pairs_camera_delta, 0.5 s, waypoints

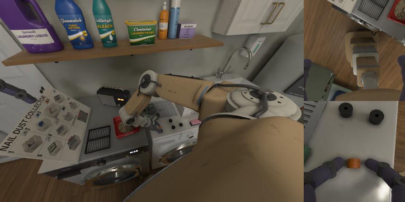R 55 186 713, 56 39 73, 42 63 -66, 31, tips 0 -23 146, 0 24 147. L -339 30 197, 0 72 70, 71 -49 51, 126, tips 0 75 146, 0 -74 147. Base. Head -45 44. Camera 645, 0 -72 -70

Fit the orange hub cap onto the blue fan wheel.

R: position x=+4 y=-5 z=-1 rotation rx=-12.4 ry=-18.6 rz=+19.6 grip=+2 thumb thumb_x=+0 thumb_y=-2 thumb_z=+0 index index_x=+0 index_y=+0 index_z=+0 | L: position x=+2 y=-1 z=+1 rotation rx=-0.1 ry=-0.1 rz=+0.1 | base forward=+0 left=+0 turn_left=+0.0
